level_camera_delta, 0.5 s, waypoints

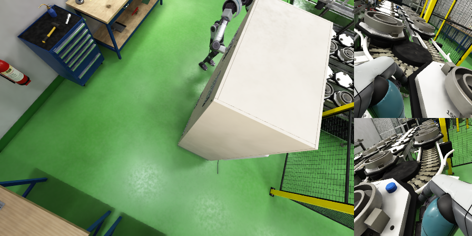R 1302 1689 1579, 36 64 68, 85 8 -52, 42, tips 5 17 151, 20 105 155, 8 54 91. L 1430 1688 1825, -33 63 -70, -92 -8 37, 43, tips 6 -17 151, 20 -105 154, 8 -54 91. Base. Camera 1769, 10 95 31, 99 -11 0

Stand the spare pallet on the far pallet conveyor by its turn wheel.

R503487513499498499501t516498502i501496500m500500499 L490487495500501499501t516502502i501504500m500500500 B510503493
